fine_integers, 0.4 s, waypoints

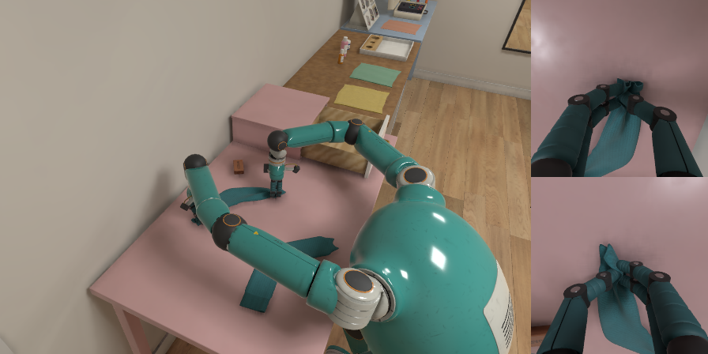R 551 -161 18, 0 0 -100, -59 81 0, 0, tips 0 -8 145, 12 4 147, -12 4 147. L 685 101 17, 1 0 -100, 100 2 1, 0, tips 0 8 145, 12 -3 146, -12 -4 146. Base. Camera 12 728 949, 42 -64 -64, -82 -57 2
55057,-16142,1798,9674,-29844,-4,0,0,-787,14543,1152,381,14660,-1151,426,14683,68478,10056,1726,21888,22355,90,0,0,810,14465,1151,-323,14577,-1152,-392,14627,0,0,0

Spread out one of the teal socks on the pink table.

55090,-16235,3698,9667,-29812,-15,0,0,1880,12955,1152,-1622,13542,-1152,-1771,13519,68434,10144,3725,21908,22395,58,0,0,-1755,12915,1151,1526,13527,-1151,1734,13451,0,2,1
